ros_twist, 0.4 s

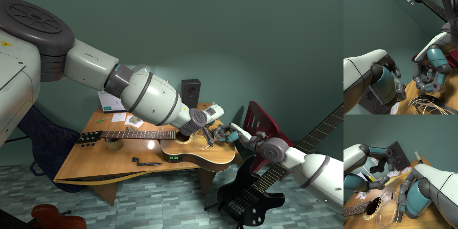R 644 -281 117, 23 86 -45, 96 -27 -3, 0, tips 24 49 133, 28 64 135, 9 55 86. L 692 -277 181, 46 -29 -84, -43 75 -50, 5, tips 24 -40 133, 27 -76 135, 8 -54 93. Base. Head -6 40. Camera 225 -8 636, 76 -8 -64, -10 -99 0

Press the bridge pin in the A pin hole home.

right_twist: {linear: {x: 0.020, y: 0.026, z: -0.005}, angular: {x: 0.00, y: 0.00, z: 0.00}}
right_gripper: {position: 0.000}
right_thumb: {thumb_x: -0.001, thumb_y: -0.013, thumb_z: 0.005}
right_index: {index_x: 0.001, index_y: 0.012, index_z: 0.006}
right_middle: {middle_x: 0.000, middle_y: 0.000, middle_z: -0.002}
left_twist: {linear: {x: 0.000, y: 0.000, z: 0.000}, angular: {x: 0.00, y: 0.00, z: 0.00}}
left_gripper: {position: 0.004}
left_thumb: {thumb_x: 0.000, thumb_y: 0.000, thumb_z: 0.000}
left_index: {index_x: 0.000, index_y: 0.000, index_z: 0.000}
left_middle: {middle_x: 0.000, middle_y: 0.000, middle_z: 0.000}
cmd_vel: {linear: {x: 0.000, y: 0.000}, angular: {z: 0.000}}
head: {pan: 0.00, tilt: 0.00}
